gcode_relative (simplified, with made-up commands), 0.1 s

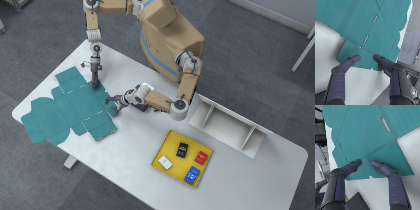R 503 -56 33, 41 53 -74, -46 -59 -67, 20, tips 0 -21 147, 0 15 144. L 497 132 66, 42 -52 -74, 46 -58 67, 30, tips 0 21 146, 0 -25 148. Base. Camera 850 1020 1602, -33 -41 -85, -83 55 5

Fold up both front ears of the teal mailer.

T1 G91 G1 X-0.1 Y0.5 Z0.1 A0.0 B0.0 C0.0 S29.3
T1 M100 (index) 0.0 1.0 1.0
T2 G91 G1 X-0.3 Y15.7 Z-7.6 A0.0 B0.0 C0.0 S25.5
